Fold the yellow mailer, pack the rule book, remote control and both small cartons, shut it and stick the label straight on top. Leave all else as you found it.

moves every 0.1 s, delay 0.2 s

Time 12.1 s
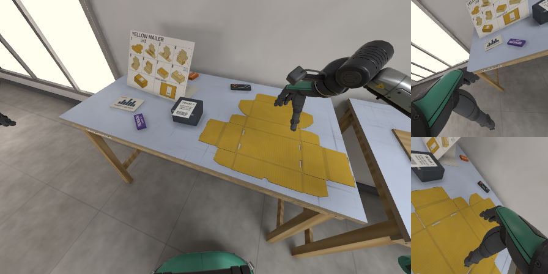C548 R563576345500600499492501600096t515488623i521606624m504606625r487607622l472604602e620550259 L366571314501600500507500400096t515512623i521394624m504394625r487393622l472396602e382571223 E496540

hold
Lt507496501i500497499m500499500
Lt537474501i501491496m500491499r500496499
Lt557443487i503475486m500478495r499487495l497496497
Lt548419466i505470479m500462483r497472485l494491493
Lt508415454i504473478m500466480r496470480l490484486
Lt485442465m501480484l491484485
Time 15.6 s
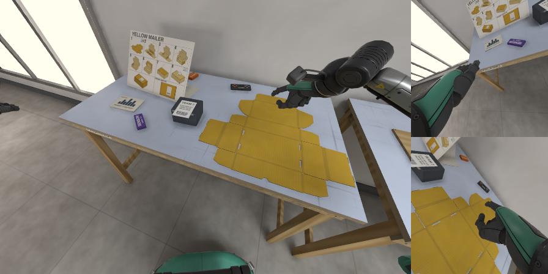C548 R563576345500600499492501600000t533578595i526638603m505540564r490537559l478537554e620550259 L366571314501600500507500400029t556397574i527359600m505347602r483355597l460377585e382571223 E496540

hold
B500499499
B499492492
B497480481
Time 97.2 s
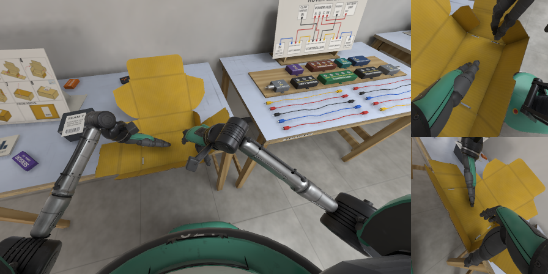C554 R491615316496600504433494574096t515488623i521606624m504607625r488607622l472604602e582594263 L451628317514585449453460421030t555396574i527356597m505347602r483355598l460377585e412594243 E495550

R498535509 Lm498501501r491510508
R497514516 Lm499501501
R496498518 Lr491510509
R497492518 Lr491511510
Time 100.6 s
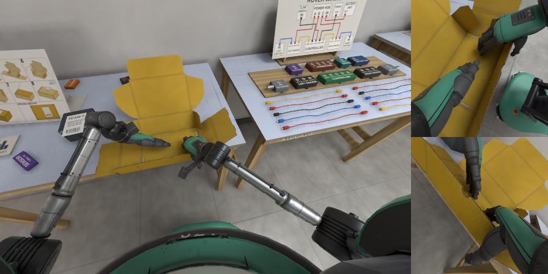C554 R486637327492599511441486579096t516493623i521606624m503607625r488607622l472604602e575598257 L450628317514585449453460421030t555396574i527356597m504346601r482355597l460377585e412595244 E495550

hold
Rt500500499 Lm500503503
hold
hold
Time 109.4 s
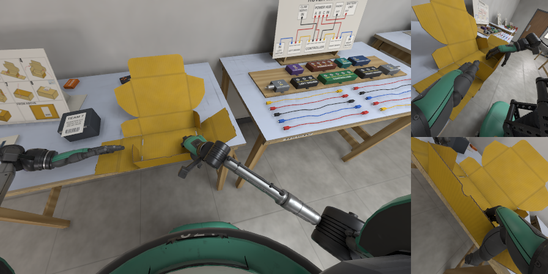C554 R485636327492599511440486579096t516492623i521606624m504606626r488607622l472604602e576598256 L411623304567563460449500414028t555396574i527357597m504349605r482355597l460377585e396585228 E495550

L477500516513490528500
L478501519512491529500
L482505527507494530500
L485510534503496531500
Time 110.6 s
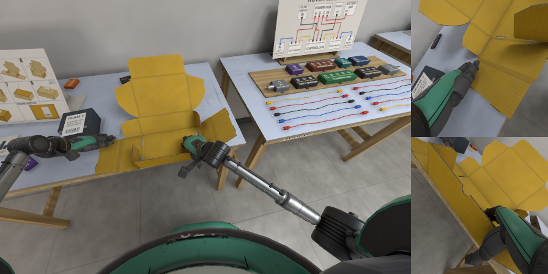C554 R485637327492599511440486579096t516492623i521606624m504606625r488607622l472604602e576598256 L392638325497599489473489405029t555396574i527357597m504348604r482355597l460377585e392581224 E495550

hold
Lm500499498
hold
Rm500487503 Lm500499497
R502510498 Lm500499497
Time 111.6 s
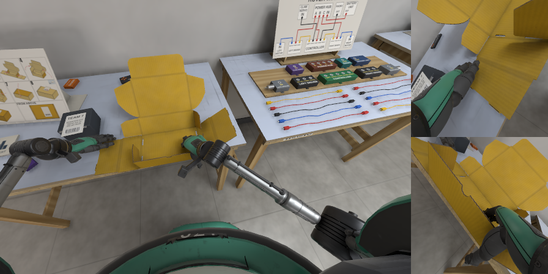C554 R486636326492599510440487579096t516492623i521606624m504607625r488607622l472604602e576598257 L392639325497599490473490404030t555396574i527357597m504346599r482355597l460377585e392582224 E495550

Rm500486502
Lm500501501
Lm500501502
Rm500485501 Lm500501503
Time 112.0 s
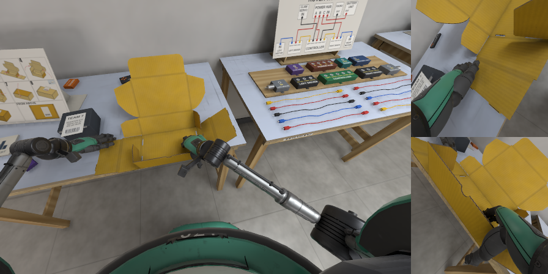C554 R486636326493599509440489579096t516492623i521606624m504607626r488607622l472604602e575598257 L392639325497599490473489404030t555396574i527357597m504346598r482355597l460377585e392582224 E495550

hold
R501505498 Lm500502503
L501501496m500502503
R501504499 L503501489m500502503
Rm501488501 L504501484499499500500m500502504
Rm501489501 L504501483499497500500
R502504498t501500500 L504502483499495500500
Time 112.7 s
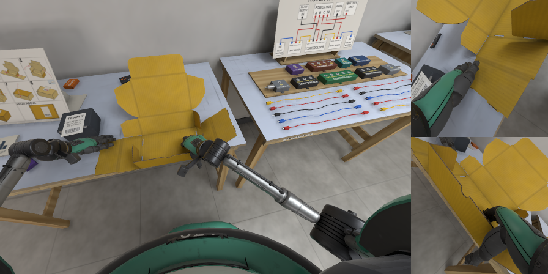C554 R486636326493599509440489579096t516492623i521606624m504604626r488607622l472604602e575598257 L393639323497599490473490404030t555396574i527356596m504345599r482355597l460377585e392581222 E495550

Rm500491501 L504502483499494500500m501505506
R501503499 L503502487499496500500
Rm500493501 L502502493499498500500
Rm500495501 Lm501506507
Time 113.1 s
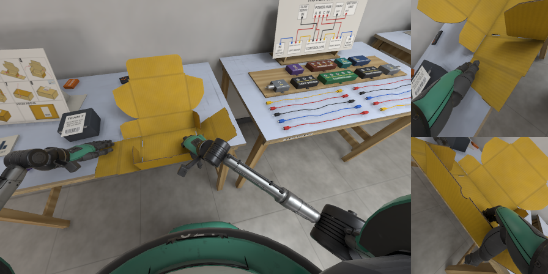C554 R486636326493599508440489579096t516492623i521606624m505602625r488607622l472604602e575598257 L394639316498599490479490403031t555396574i527356596m504344599r482355597l460377585e393581214 E495550

Rt499500500m500497501
Rm499498502
Rm499499501 Lm501506507
R500503499m499500501 L501493500499500497500
Rm500501501 L501478502499499492500
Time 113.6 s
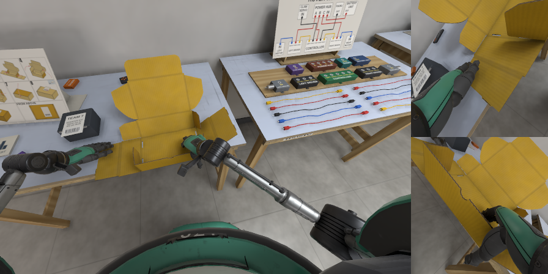C554 R486636326494599508440490579096t516492623i521606624m504601626r488607622l472604602e575598257 L395639314498600491480490402030t555396574i527357597m504345600r482355597l460377585e393581212 E495550

Rm500502501 L504472500500498482500m501504505
R501503500m500503500 L509479494501497471500m500499498
Rm500504500 L512488489502496464500m499497496
Rm500504500 L513491487502496462500m499500499
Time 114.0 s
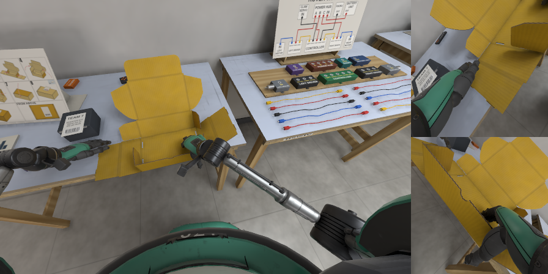C554 R486635326494599508440490579096t516492623i521606624m504601626r488607622l472604602e575598257 L396632314510599491481493402028t555396574i527357597m505350607r482355597l460377585e392580212 E495550

R500502501m500503500 L510493490502497469500m500496495
Rm500502500 L505497495501498484500
Lm500495494
R500502500m500501500 L501500500
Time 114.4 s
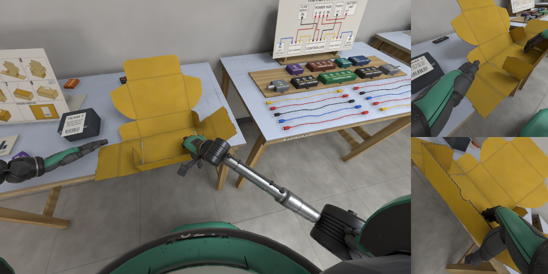C554 R486636326494600508440490579096t516492623i521606624m504606626r488607622l472604602e575598257 L403627310556583495484505401027t555396574i527357597m504352608r482355597l460377585e398585210 E495550

hold
Lm500501500
Lm500497496
hold
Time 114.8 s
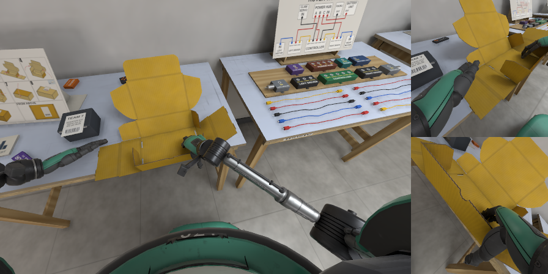C554 R486636325494600507440491579096t515492623i521606624m504607626r488607622l472604602e575598257 L403626309559580496485506401028t555396574i527357597m504350606r482355597l460377585e399585210 E495550

Rm500500499 L500501500
hold
R500502500m500499500
hold
hold
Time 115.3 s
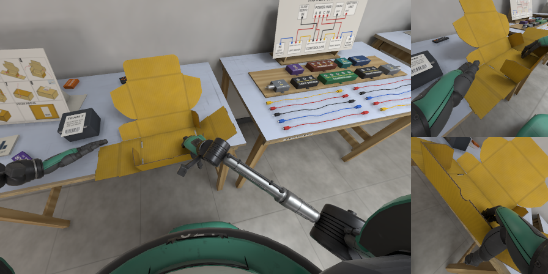C554 R486636325494600507440491579096t515492623i521606624m504607625r488607622l472604602e575598257 L403627309559580496485505401028t555396574i527357597m504350606r482355597l460377585e399585210 E495550

R500502500m501498501
hold
hold
hold
Rt501500500m500498501
Rm500497501
hold
hold
hold
Rt499500500m501497501
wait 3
R500504501
R499507502499498499500
R500508503499497499500
R500509503498496499500
R500510503
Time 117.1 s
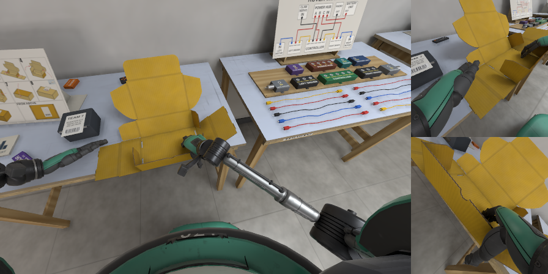C554 R486636327494599509439489578096t516492623i521606624m504605625r488607622l472604602e575598258 L403627309559580496485506401028t555396574i527357597m504350606r482355597l460377585e399585210 E495550

hold
R500510501496499498500m501503501
Rm501504501
Rm501504501
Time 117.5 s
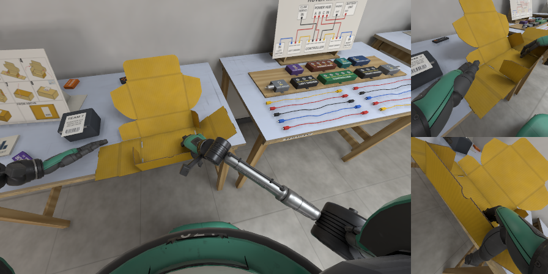C554 R486636328493599510437488577096t516492623i521606624m504602625r488607622l472604602e576598259 L403627309559580496485506401028t555396574i527357597m504350606r482355597l460377585e399585210 E495550

R501510500m501505501
R501511500
Rm500506501
hold
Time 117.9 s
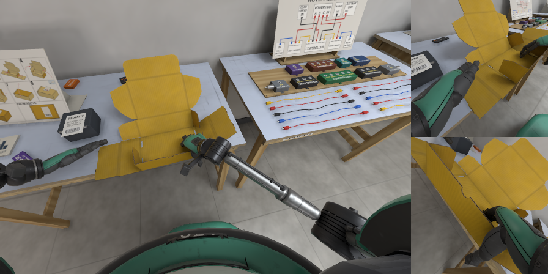C554 R486636328492599510437488576096t515492623i521606624m504604625r488607622l472604602e576597259 L403627309559580496485506401028t555396574i527357597m504350606r482355597l460377585e399585210 E495550

hold
R500511500
L501498501498500494500
L504493500493500482500
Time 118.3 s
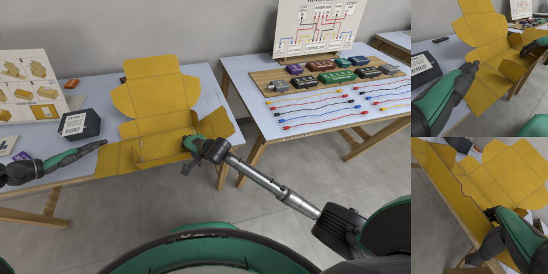C554 R486637328492599510437487576096t515492623i521606624m504608625r488607622l472604602e576597259 L403627309559580496485506401028t555396574i527357597m504350606r482355597l460377585e399585210 E495550

R501511500m501499502 L507489500489501471500m500501500
L508488500487501466500m500497496
Rm501498502 L506491506489499470500
R501512500m500497502 L500500524496494484500
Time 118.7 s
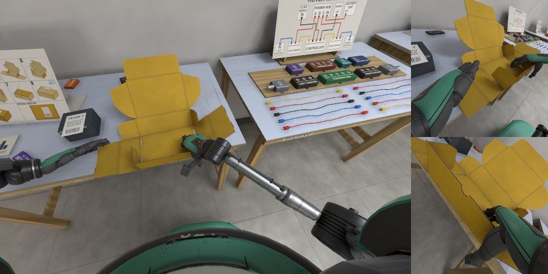C554 R485637328492599510437487576096t515492623i521606624m504609625r488607622l472604602e576598259 L406622308579559487485499401027t555396574i527357597m504352608r482355597l460377585e398586215 E495550

L493509538503492499500
Rm500496502 L489518542509493511500
L488524537512497519500
Rm500496503 L490527527515502525500
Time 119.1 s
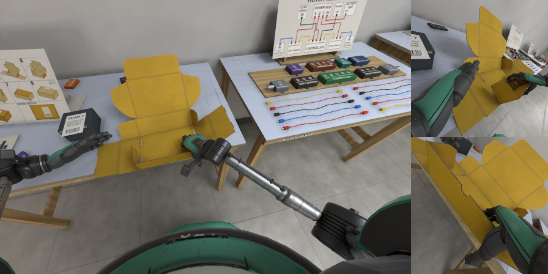C554 R485637328492599511437487576096t515492623i521606624m504609625r488607622l472604602e576598259 L406622319589544492492499400028t555396574i527357597m504350606r482355597l460377585e399588226 E495550

Rm500495503 L495525518514506525500
L507518513509506517500
Rt501500500m500494502 L516506511502504505500
L518494505494500491500
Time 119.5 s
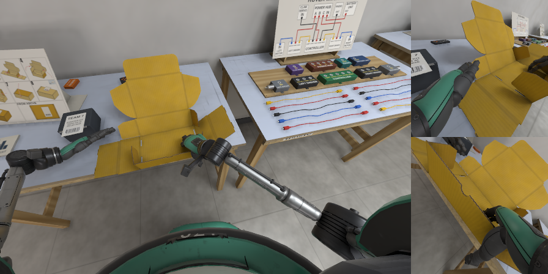C554 R485637328492599511437486576096t515492623i521606624m504609625r488607622l472604602e576598258 L403633329572570500486515402028t555396574i527357597m504350606r482355597l460377585e401589233 E495550

L513485500487497480500
Rm500493503 L509480496482495473500m500496495
L507477495480495471500m501496494
Rt499500500 L507477494479495470500m501496494
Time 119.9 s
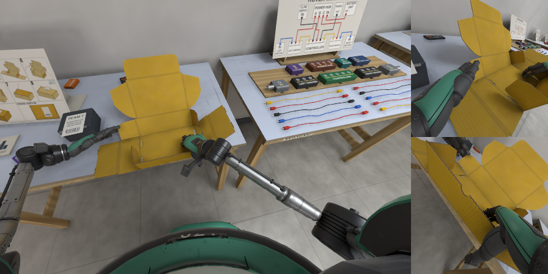C554 R485637328492599511437486576096t516492623i521606624m504608625r488607622l472604602e576598258 L410629330582557493488506401028t555396574i527357597m503350606r482355597l460377585e402590235 E495550

Rm501493502 L506478491481498473500m502496494
Rm501492502 L505482484487507482500m502497494
L508486481493517491500m502497495
Rt500501500 L515489484497526497500i499500500m502498495
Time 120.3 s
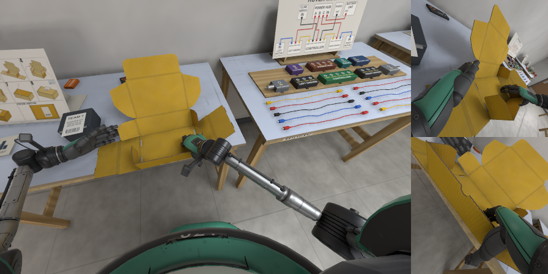C554 R485637328491599511437486576096t516491623i521606624m504608625r488607622l472604602e576598258 L413618325597518486490482402029t555396574i527357597m504347603r482355597l460377585e402590236 E495550

Rm500491503 L523492491499527499500m502502500
L530496502499518500500i497499499m502501498
L533499512499509500500i496499499m502499496
Rm500491503 L531501519i499500500m501497494
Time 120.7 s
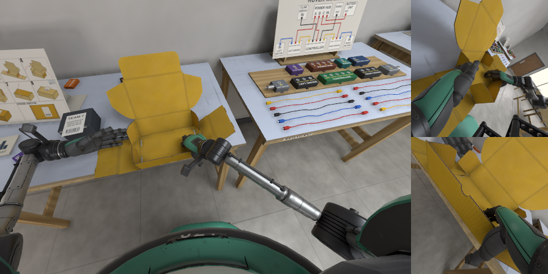C554 R486637328492599511437486576096t516492623i521606624m504608625r488607622l472604602e576598259 L420613318589513456459480411030t555396574i528357597m505346599r482355597l460377585e401587243 E495550

L526505524500500500500m500501502
Rm500490503 L521510528500498500500i501500500
Rt500499500 L512509522500497500500m499503505
Rt500500501 L498500501m499502503
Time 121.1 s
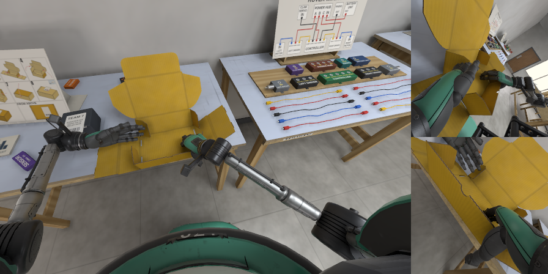C554 R485637328492599511437486576096t516492623i521606624m504608625r488607622l472604602e576598259 L432614326587513452455479413031t555396574i526357597m506344596r482355597l460377585e405588250 E495550

Rm500490503 L486493483500500500500m499500502
Rt500501500m500490503 L477491478500500500500m499500502
Rm500489503 L472496478503499501500
L467503474509498505500
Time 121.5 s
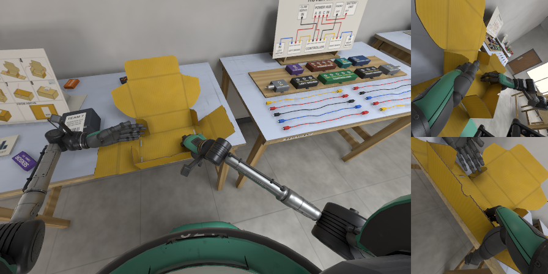C554 R485637328491599511436486576096t516492624i521606624m504608625r488607622l472604602e576598258 L430614324588513454457480412030t555396574i527356597m505346600r482355597l460377585e406589250 E495550

L464510467517498509500
L462516459524498512500
L467521456529497515500
Rm500489502 L481524457529495517500e505502441
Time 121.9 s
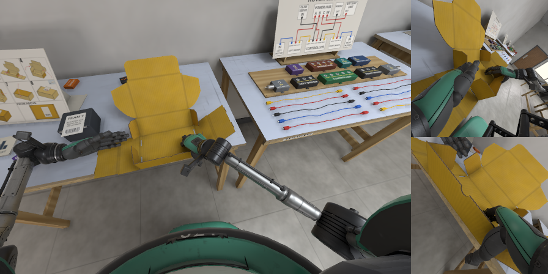C554 R485637328491599511436486576096t516492623i521606624m504607625r488607622l472604602e576597258 L416616312587528460461492408030t555396574i527356597m504347602r482355597l460377585e400588238 E495550

L495525460529494518500
L502526461528493518500
Rm501488503 L504527461528493519500
L505528461528493519500
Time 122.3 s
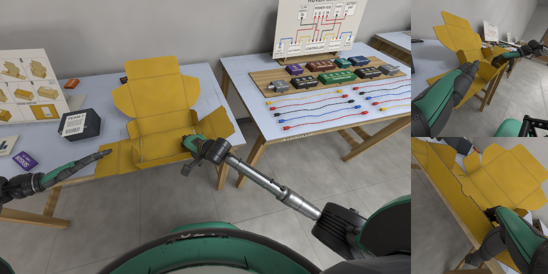C554 R485637328491599511436486576096t516492623i521606624m504607625r488607622l472604602e576598259 L409627295578561487467523408030t555396574i527356597m504347602r482355597l460377585e403589214 E495550

L504524467524494516500
Rm500488503 L502514482513496509500
L501505496
Rm500487503
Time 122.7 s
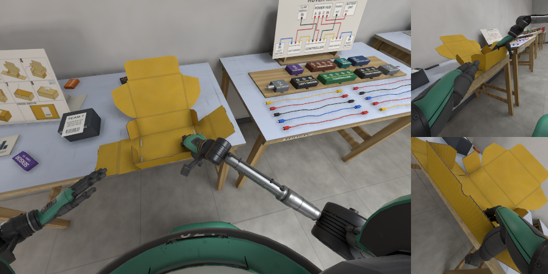C554 R485637328492599511437486576096t516492623i521606624m504608625r488607622l472604602e576597259 L410638282561577521468547418030t555396574i527356597m504347602r482355597l460377585e420591194 E495550

Rm500487503
hold
R502513498
Rm500487503 L500500502
L500500503
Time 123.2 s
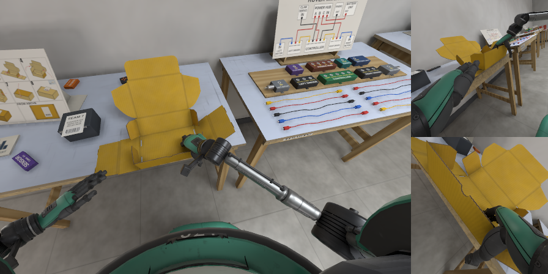C554 R485637328491599511436486576096t516492623i521606624m504607625r488607622l472604602e576597259 L411638281560577522468548418030t555396574i527356597m504347602r482355597l460377585e422591192 E495550

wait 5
Rm501486502
hold
hold
hold
hold
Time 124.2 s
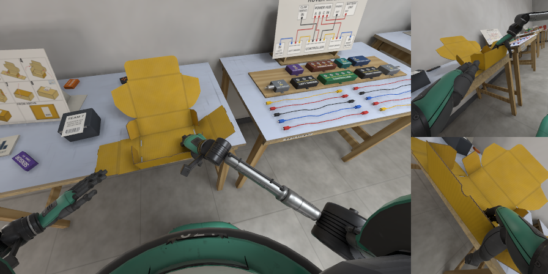C554 R485637328491599511436486576096t516492623i521606624m504607625r488607622l472604602e576598258 L411638282560577521468548418030t555396574i527356597m504347602r482355597l460377585e422591193 E495550

Rm500486503
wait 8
Rm501486504
hold
hold
Rm501486503
L500502500501500501500
L502514496510497506500
L504527490521493513500e527501488
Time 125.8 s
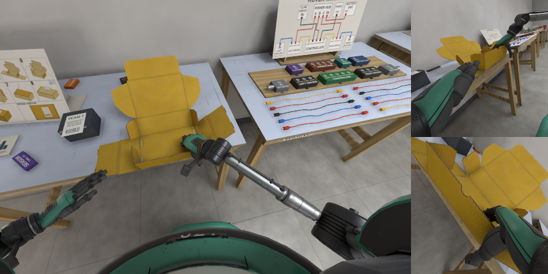C554 R485637328491599511437486576096t516492623i521606624m504607626r488607622l472604602e576598258 L411638282560577522468548418030t555396574i527356597m504347602r482355597l460377585e422591193 E495550

Rm501486502 L506536488527491516500e526498485
L506539489527490516500e518499491
L509544501521489510500e513508508
L513546514514489502500e512517526
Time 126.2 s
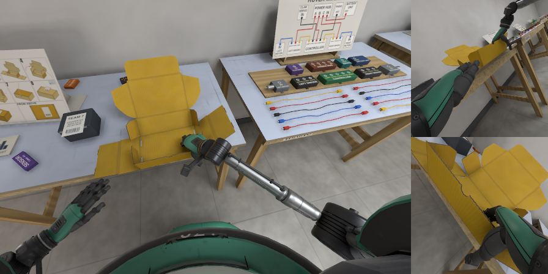C554 R485637328491599511437486576096t516492623i521606624m504607626r488607622l472604602e576597259 L412649279543575550466565432030t555396574i527356597m504347602r482355597l460377585e430591189 E495550

L513536527508491498500
Rm500486502 L510520534504494498500
L503504535502497502500
L497494531502499506500
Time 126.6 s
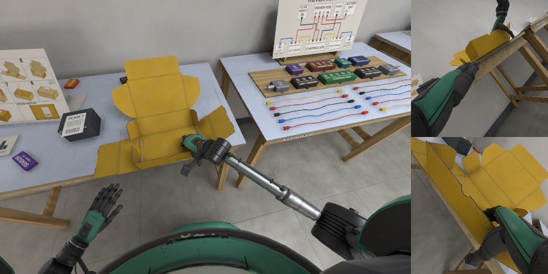C554 R485637328491599511437486576096t516492623i521606624m504606625r488607622l472604602e576598258 L416664286532565569473576441030t555396574i527356597m504347602r482355597l460377585e436597197 E495550

L491486523505501511500
L487482516507504514500
L487480513506509513500
L488479514503514510500m500499499
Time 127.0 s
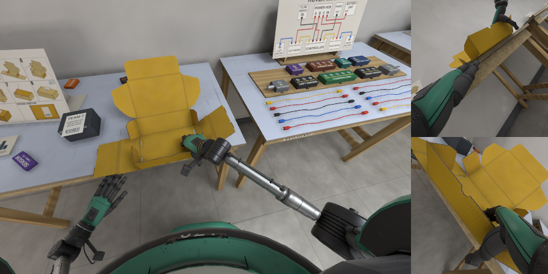C554 R485637328491599511436486576096t516492623i521606624m504606625r488607622l472604602e576598258 L414661298525564573465576445029t555396574i527356597m504347602r482355597l460377585e436599203 E495550

L489475518497521509500
Rm501486503 L491472522493526509500m500497497
L497472524491524509500m499497496e454488517
L504474524491519508500e463488516
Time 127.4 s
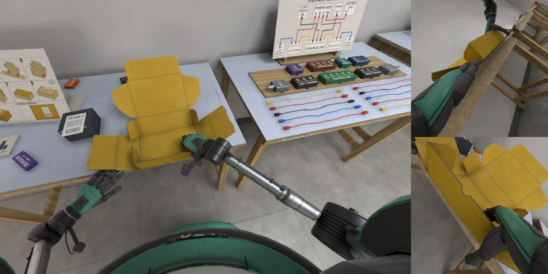C554 R485637328491599511436486576096t516492623i521606624m504606625r488607622l472604602e576598259 L410652303532567567442570458028t555396574i527356597m505349605r482355597l460377585e426598206 E495550

L512476524490516508500m498496496
L515480521489513507500m499496495
L503497502495500502500m499496495
L487516478504486497500m499497496
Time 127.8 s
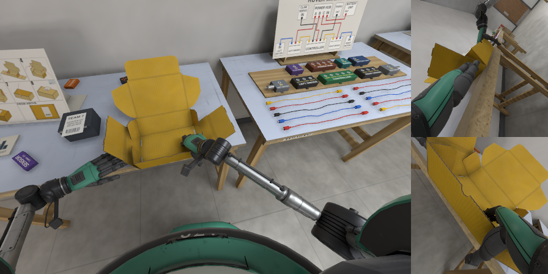C554 R485637328491599511437486576096t516492623i521606624m504607625r488607622l472604602e576598259 L412642312538579547423556468029t555396574i527356597m504347603r482355597l460377585e410594213 E495550

L482525459506481494500m500498497
L484522453504483493500m500497495
L492515448499489493500m501497496
L499506446494495493500m501498497
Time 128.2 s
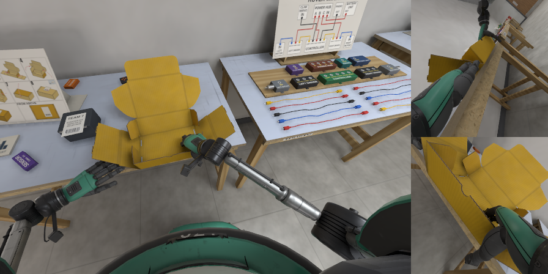C554 R485637328491599511437486576096t516492623i521606624m504607625r488607622l472604602e576598259 L408647302534577555432560458030t555396574i527356597m504346602r482355597l460377585e414594207 E495550

L503481457487501498500e499477459
L505457473482505503500e485467459
L507443484480507507500m500498498e477461465
L508443487481507507500m500498498e475462474
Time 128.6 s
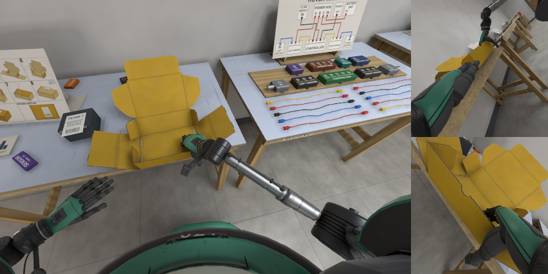C554 R485637328491599511437486576096t516492623i521606624m504607625r488607622l472604602e576598259 L408644283535581547438558447029t555396574i527356597m504347603r482355597l460377585e420589191 E495550

Rm500485503 L506462492488505504500m500498497
L503486497495502501500m500499498
hold
Lm500498498
